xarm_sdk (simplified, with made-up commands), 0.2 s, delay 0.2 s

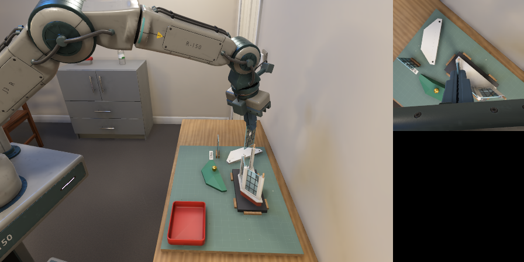R 676 354 224, 18 29 -94, 85 -53 0, 1. Camera 687 -264 554, -24 83 -51, 96 27 -1
arm.set_servo_cartesian([676.5, 353.7, 223.5, 179.7, -20.1, 58.2])
arm.set_gripper_position(7)

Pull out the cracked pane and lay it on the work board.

arm.set_servo_cartesian([632.0, 346.0, 220.8, 170.6, -16.9, 54.8])
arm.set_gripper_position(1)
